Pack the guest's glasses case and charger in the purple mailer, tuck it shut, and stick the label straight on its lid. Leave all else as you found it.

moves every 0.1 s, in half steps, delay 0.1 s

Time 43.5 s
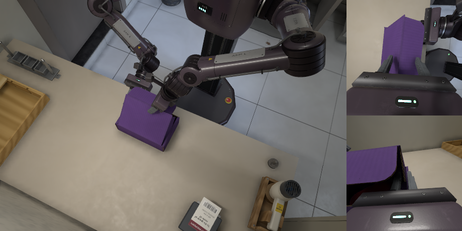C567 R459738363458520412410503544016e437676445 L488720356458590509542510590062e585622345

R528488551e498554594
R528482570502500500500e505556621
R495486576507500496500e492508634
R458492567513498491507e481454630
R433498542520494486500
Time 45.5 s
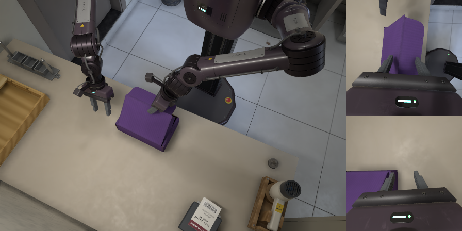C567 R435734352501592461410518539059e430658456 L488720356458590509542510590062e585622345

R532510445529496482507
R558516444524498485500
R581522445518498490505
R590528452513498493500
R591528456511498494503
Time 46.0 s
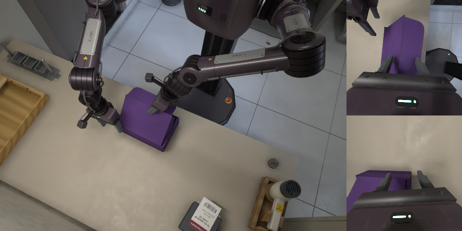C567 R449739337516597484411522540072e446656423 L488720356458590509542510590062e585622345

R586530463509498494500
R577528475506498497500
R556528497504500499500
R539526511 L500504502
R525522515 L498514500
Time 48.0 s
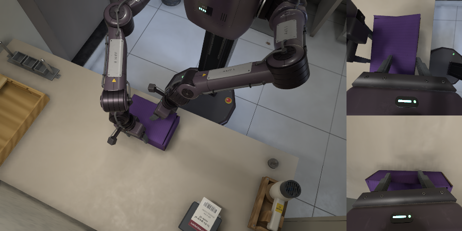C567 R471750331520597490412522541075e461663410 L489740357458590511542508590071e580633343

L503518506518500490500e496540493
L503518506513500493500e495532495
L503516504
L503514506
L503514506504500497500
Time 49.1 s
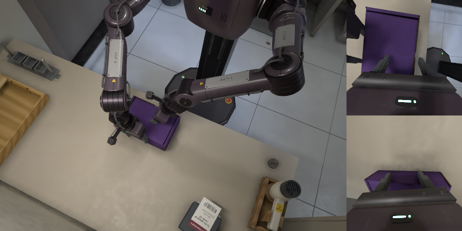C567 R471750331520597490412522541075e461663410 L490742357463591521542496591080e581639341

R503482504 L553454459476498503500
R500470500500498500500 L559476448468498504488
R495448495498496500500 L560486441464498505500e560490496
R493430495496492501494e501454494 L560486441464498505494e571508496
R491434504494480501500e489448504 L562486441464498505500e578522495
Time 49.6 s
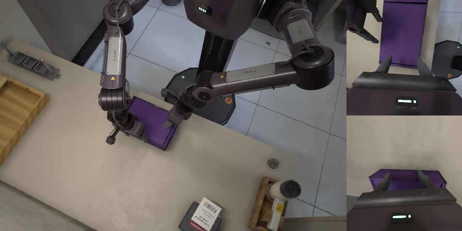C567 R471744330520597490411522540075e460660410 L504733345460592499540518590068e596630341

R491454514490470502492e480460514 L562484441464498505496e575526499
R490472520490466502500e475474519 L561486439464496505500e576530501
R491482524490466500496 L561488435462496505495e577536507
R492488522490466500500 L561494429462498505500e582542514
R492490522488466502495 L562498423464498505494e582544521
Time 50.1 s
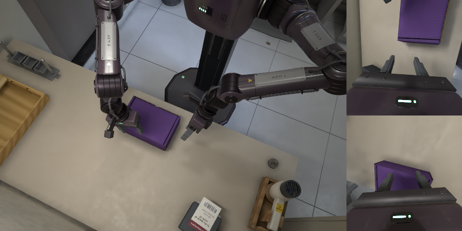C567 R468732333522597488404523513063e453649415 L521729327456584468536550579053e619637342

R492488522488466502500 L561504417466498505500e576546526
R491488524488466502496 L558508411469498506494e566544526
R490490522488466502500 L555516408471498506500e549536523
R490490522490466502496 L549520409472498503496
R490490522490466502500 L543524408476498503500
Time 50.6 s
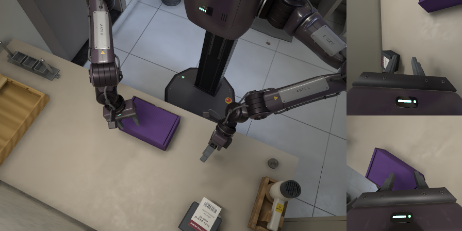C567 R465729338524596485405521479054e446647423 L537731303453568443531573561041e639648349

R490490522490464500496 L539526409478500504496
R491490524488466500500 L539526417478500504500
R491488524488466502495 L532522426480500502500
R491488524490466502500 L523514449486500503500
R492488522490466502496 L512508469492500502500
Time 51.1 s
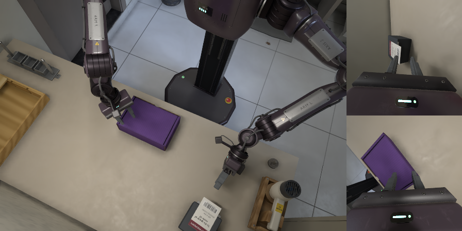C567 R463727344528595483417515447041e441644429 L549739279452553430529585545033e640654349

R491490524488466502500 L506502489496500501500
R490490524488466502496
R490488524490466502500
R492488524490466502497 L498498502
R492490522490468500500
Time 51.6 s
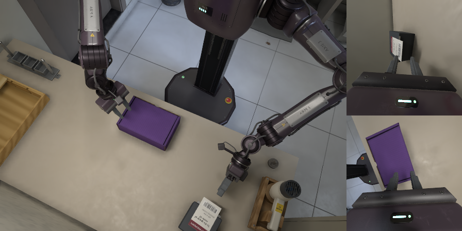C567 R460724349531594484439507421033e438641435 L551740275452550428528587542033e639655348

R491492518490472502500
R495494515494480501500
R498494511496488501500
hold
hold
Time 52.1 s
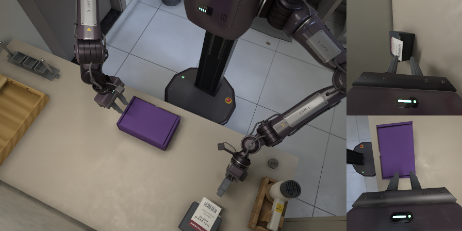C567 R459722353534593484458500409030e437638439 L551740274452550428528586542033e639655348

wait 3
R499500504 L499496504
hold
R499500504
L498498502
hold
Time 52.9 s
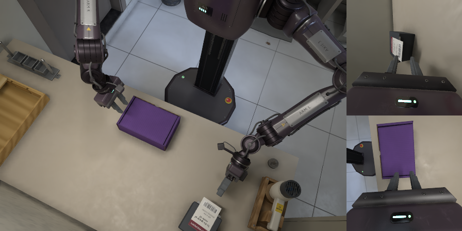C567 R458722353534593484458500409030e437639439 L550740275452550428528586542033e639655348

hold
L495500495
L489504484
L481506475
L476506470500500500497
L478506472
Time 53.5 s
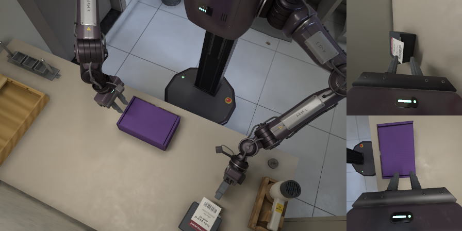C567 R458722354534593484458500409030e437639439 L548741271452550428528586542033e635656346

L483506477500500500467e462504483
L486502480
L489498484
L495494493
L497482494
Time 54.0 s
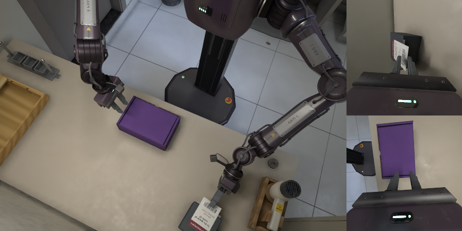C567 R458722354534593484458500409030e437638439 L543743265452551429528586542010e628657343

hold
hold
hold
hold
L500496502
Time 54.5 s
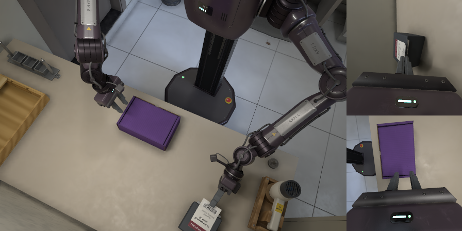C567 R458722354534593484458500409030e437639439 L543740264451549428527587541000e628656343

L500482502
L501458506
L501436514
L502432542
L499432565
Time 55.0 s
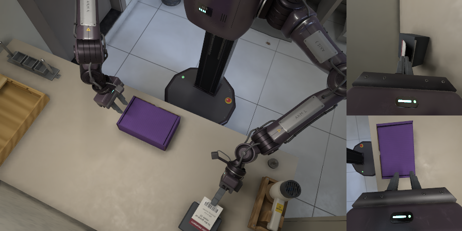C567 R458722353534593484458500409030e437639439 L543731265452550428528586542000e632652345

L490446582502498498500
L477460590504496497500
R498500502 L463474593507496496500
L453484595509496494500e470486483
L449488596509496494500e452482473
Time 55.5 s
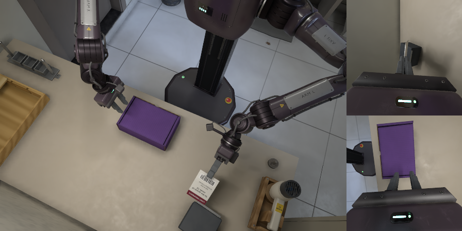C567 R458722354534593484458500409030e437639439 L537719289455554429529584546000e640648349

L451490595509496494500
L451490593509494494500
L451492595509494494500
L451492593509494494500
L451492593509494494500
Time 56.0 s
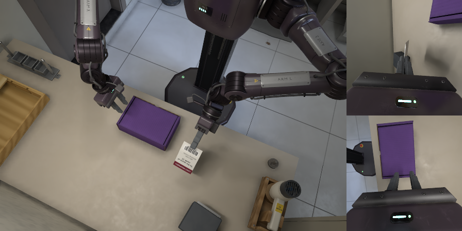C567 R458722354534593484458500409030e437639439 L523717314461562432531578554000e624645342

L451492595509494494500e363482486
L449492594509494494500e350452503
L442494587509494494500e346430526
L435500582509494494500e356430545
L426508572507496496500e369442558
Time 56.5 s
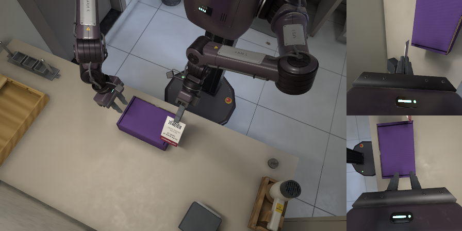C567 R458722354534593484458500409030e437638439 L508715338467569436532572561000e586636341

L420512561506496497500e383452568
L420514550506498497500e399460575
L428514541504498499500e419478567
L449510528e449500541
L471506518502500500500
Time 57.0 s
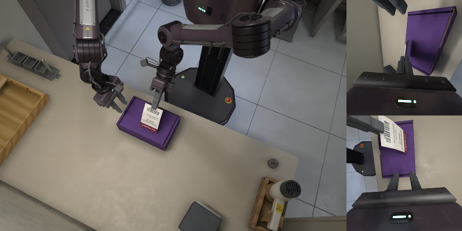C567 R458722354534593484458500409030e437638439 L487719352470573438532569565000e556623359

L489502508
L498500502
hold
hold
hold
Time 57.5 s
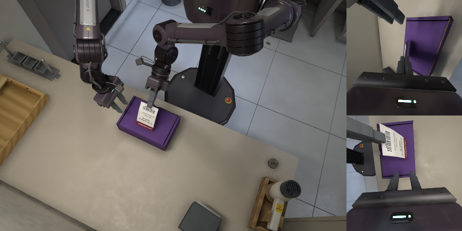C567 R458722354534593484458500409030e437638439 L484720354471573439532568566000e552625362

hold
L506498501
hold
L504498499
hold
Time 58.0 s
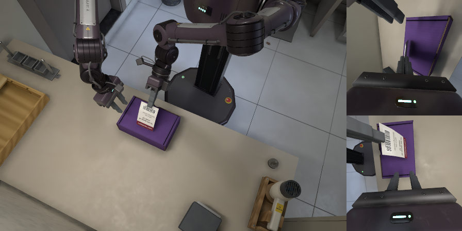C567 R458722354534593484458500409030e437638439 L485720354471573439532568566000e552625362

hold
hold
L505512505
L508526509
L509540513
R504500501 L511550516
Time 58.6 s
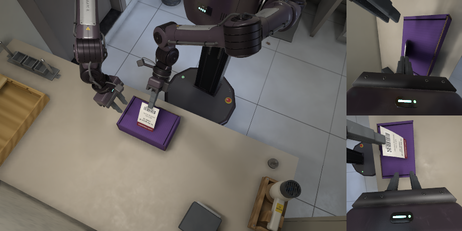C567 R458722354534593484458500409030e437638439 L485724355471573439532568566000e551626362

R512504498 L511550514
R525510493 L508546511
R544524483 L506540511
R561536478500502500500 L508532511
R572544474 L508526509
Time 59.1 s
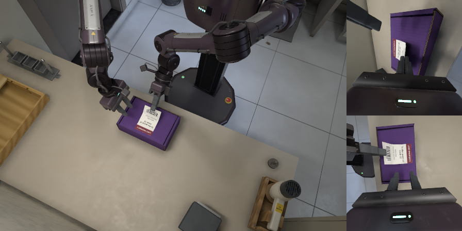C567 R465727351534593484458500409030e438640436 L487737358471573438532568566000e546635363

R576546473500502500500 L505518507
R567546477 L505510505
R552544484502502500500
R533540490
R518532497
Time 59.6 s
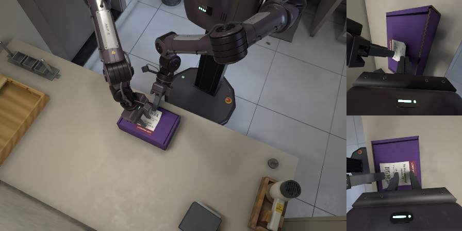C567 R481739345534593485456501410030e443648426 L487740359470572438531569565001e545638364

R508526500
R502520500 L502504502502500498511
hold
R500514502502500500500
hold
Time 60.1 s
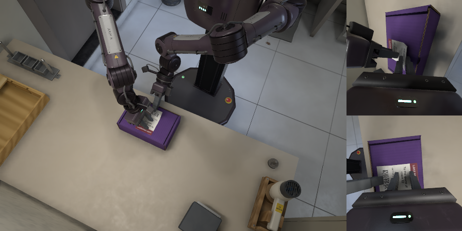C567 R483743345534593484456500410029e444651424 L487740359470573438532569565012e544638364

L502496502502500500500
R502514502498500502500 L505488507
R502512502494500503500 L509480515
R502512502494500503500 L518470517
R502510502494500503500 L528464517500500500510
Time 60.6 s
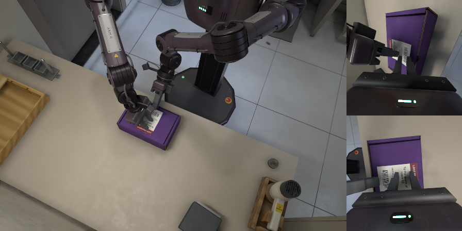C567 R483743345533593481456497410029e443651426 L489737361470573439532568566012e545637364

R503500504496500503500 L551458502e526462487
R506490511498500502497 L576456483500500500519e542434486
R515482526 L589454474e554424485
R522478540 L591452474500500500525e560420492
R521494543 L585454477e564432492
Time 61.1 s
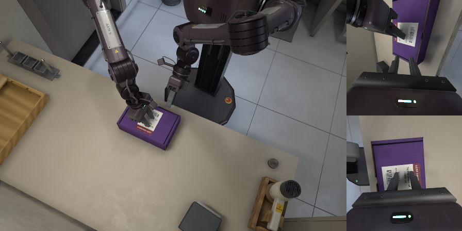C567 R484741348531593479456495410030e441650429 L506726358470573439532568566034e554623361

R515514534 L575460479500498500503
R508524519 L556474483
R503522506 L534484487
R502514502 L515492495
hold
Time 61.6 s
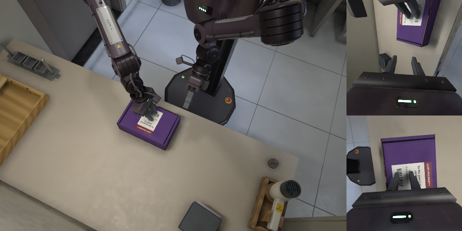C567 R487744354531593479456494410027e439651433 L521718354470573439532568566040e568611358

hold
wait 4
L500500500
hold
hold
R502500502502500500500 L510500498502500500500
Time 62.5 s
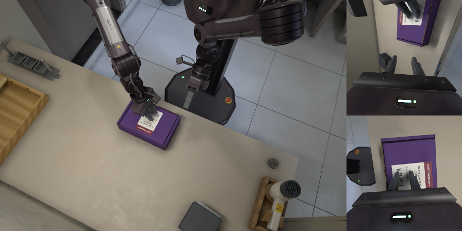C567 R487744354532592479456495410027e439651433 L521718354471573439532568566040e569611358

R500484502504500499504 L519498494504500497504
R497454505504500499500 L532496488506500497500
R486428511506500497512 L546494483509500496510
R462426524e489456529 L561492478511500494500
R438438535502498500522e482462544 L570492474513500493514e638520457
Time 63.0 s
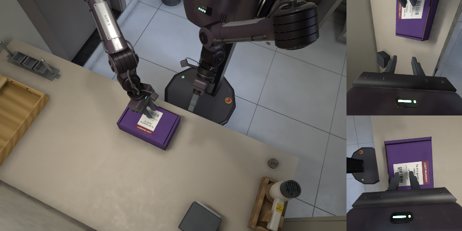C567 R485735355533593482456499410027e438647434 L527718351473577442533564569041e579609355

R424446539e480472553 L572494474515500493500e662550452
R420452540502500500508 L572494472515500493504e663564470
R426456539 L564494473513500493500e637560491
R436460535500500500503 L551494480511500496500e607550505
R454470527 L534496487507500496500e567534507
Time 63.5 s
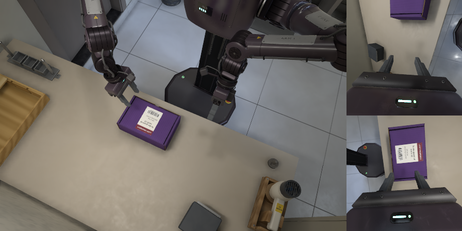C567 R465720365534593484456500410057e433638449 L546716343477585453537552577059e619620347

R471482518 L521498494504500497500
R487492509
R496500503
L502498500
L502498502
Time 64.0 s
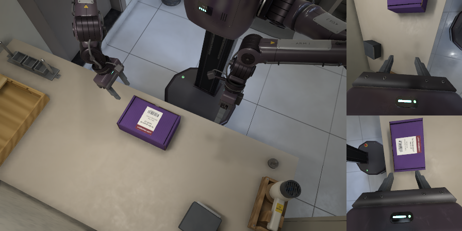C567 R458716368534593483456500410060e432637454 L551715341479588457538548579059e629625349

hold
hold
R502498502
L500498502
hold
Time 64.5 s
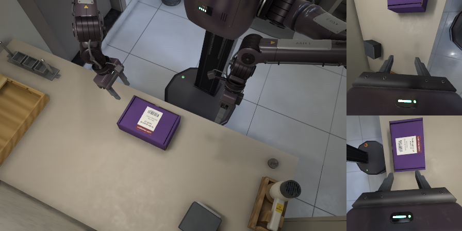C567 R458716368534593484456500410060e432637454 L551715341479588456538548579059e629625349

R502498502
hold
hold
hold
hold
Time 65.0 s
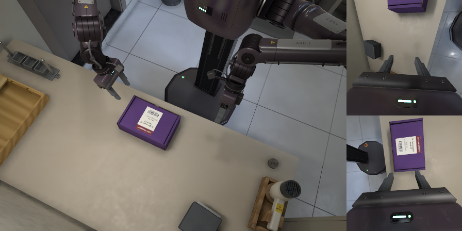C567 R458716368534593484456500410060e432637454 L551715341479588456538548579059e629625349

done
